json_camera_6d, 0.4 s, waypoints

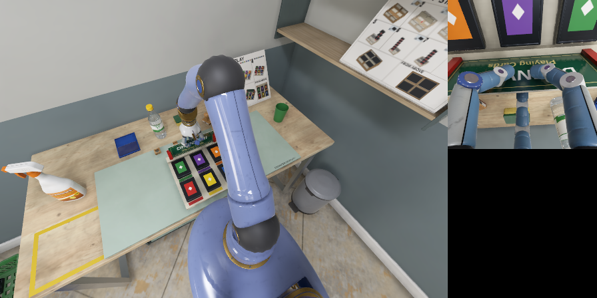R -155 -37 862, -7 52 85, -99 -12 -2, 25, tips 0 -21 147, 18 10 147, -18 11 147. Base. Camera 779, 0 -59 -81
{"arm": {"position": [-0.155, -0.037, 0.862], "rotation": [-0.092, 0.847, -0.524, -0.993, -0.117, -0.015], "gripper": 0.025, "thumb": [0.000, -0.021, 0.147], "index": [0.018, 0.010, 0.147], "middle": [-0.018, 0.011, 0.147]}, "base": [0.000, 0.000, 0.000]}

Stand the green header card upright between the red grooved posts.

{"arm": {"position": [-0.154, -0.050, 0.845], "rotation": [-0.092, 0.847, -0.524, -0.993, -0.117, -0.015], "gripper": 0.026, "thumb": [0.000, -0.021, 0.147], "index": [0.018, 0.010, 0.147], "middle": [-0.018, 0.011, 0.147]}, "base": [0.000, 0.000, 0.000]}
